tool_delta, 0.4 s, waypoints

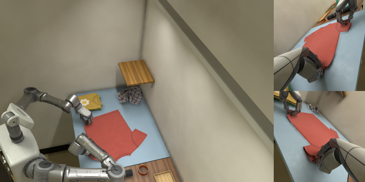R -209 1619 1045, 0 100 0, 75 0 67, 0, tips 19 50 128, 24 63 133, 6 64 133, -11 66 131. L -279 1619 1341, 0 100 0, -96 0 29, 0, tips 19 -50 128, 24 -65 134, 6 -64 132, -11 -67 131. Base. Camera 2435, 5 68 73, 100 -7 0

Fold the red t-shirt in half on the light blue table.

R500504500t500512496i498488496m500494499r500494500 L501495501t500486495i499514496m500506500r500506500 B500500500
